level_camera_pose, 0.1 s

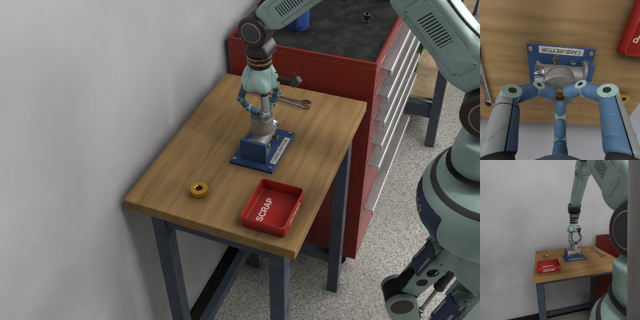R 7 940 1245, 0 100 0, -76 0 -65, 12, tips 0 -14 132, 13 6 132, -12 7 132. Base. Camera 1054, -3 66 75, 100 5 0
R502735561500600500424500435012t500500500i500500500m500500500 B500500500

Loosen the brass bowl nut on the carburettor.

R502735561501600500460500408000t500507496i490495494m509495494
